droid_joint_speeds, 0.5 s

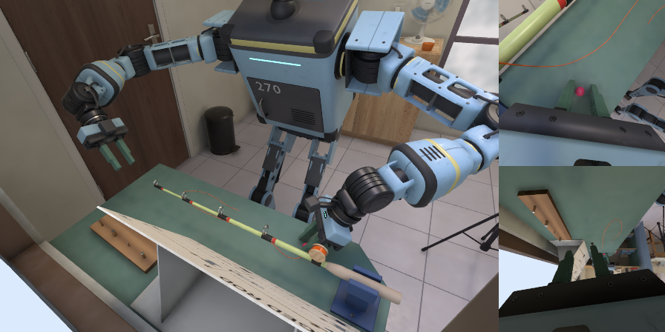R joints 108 54 -83 84 -56 62 102, 590 -234 142, 13 71 -70, -98 -3 -21, 32. L joints 88 68 -79 112 -95 48 -22, 490 266 16, 27 -46 -85, -87 -49 -1, 28. Torso joints 398. Base. Camera 874 391 562, -64 -46 -61, -55 84 -5

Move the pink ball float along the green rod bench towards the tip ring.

[0.00, 0.00, 0.00, -0.02, 0.01, 0.01, -0.01, 0.71, 0.00, 0.00, 0.00, 0.00, 0.00, 0.00, -0.01, 0.90, 0.000, 0.000, 0.000, 0.000]
